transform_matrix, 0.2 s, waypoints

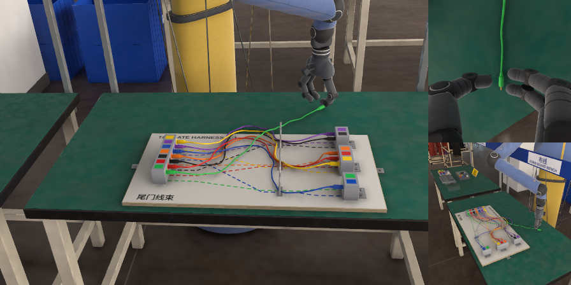R 613 -65 39, -1 0 -100, -100 8 1, 24, tips 0 -24 158, 15 23 160, -15 23 160. Base. Camera 1666 -1317 882, -68 51 -52, 62 78 -6
matrix: -0.080 -0.997 -0.006 0.613 -0.997 0.080 -0.003 -0.065 0.003 0.006 -1.000 0.039; gripper: 0.024; thumb: 0.000 -0.024 0.158; index: 0.015 0.023 0.160; middle: -0.015 0.023 0.160
base: 0.000 0.000 0.000

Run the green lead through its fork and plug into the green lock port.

matrix: -0.037 -0.999 -0.007 0.611 -0.999 0.037 -0.002 -0.062 0.002 0.007 -1.000 0.020; thumb: 0.000 -0.025 0.158
